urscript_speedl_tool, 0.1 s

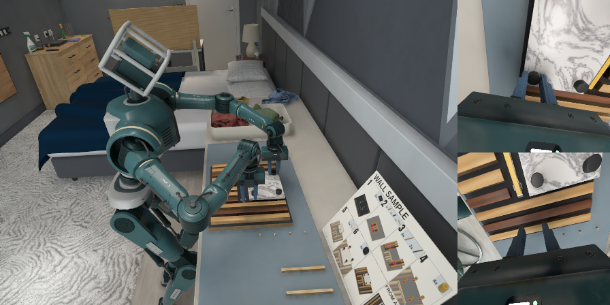R 39 736 864, 0 100 0, 100 0 1, 33. L 160 782 1081, 0 100 0, -100 0 -1, 24. Base. Camera 858, -3 53 85, 100 5 0

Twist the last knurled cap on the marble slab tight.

speedl(in_tool([0.000, 0.000, 0.000, 0.00, 0.00, 0.00]), a=5) # right
rq_move(177) # right
speedl(in_tool([0.000, 0.000, 0.000, 0.01, -0.01, 2.26]), a=5) # left
rq_move(255) # left
set_base([0.000, 0.000, 0.00])
